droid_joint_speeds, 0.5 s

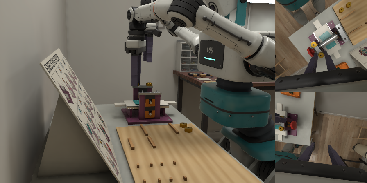R joints 152 70 -118 119 -57 108 -132, 313 -325 993, -1 0 -100, 1 -100 0, 60. L joints 118 -5 -99 74 -60 87 52, 408 -96 924, 0 0 -100, 42 91 0, 31. Torso joints 219. Base. Camera 602 976 1122, -18 -96 -21, -98 18 2

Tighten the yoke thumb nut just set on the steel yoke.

[0.00, 0.00, 0.00, 0.00, 0.00, 0.00, 0.00, 0.53, 0.10, -0.02, -0.13, 0.00, 0.14, -0.09, 1.07, 0.99, 0.000, 0.000, 0.000, 0.000]
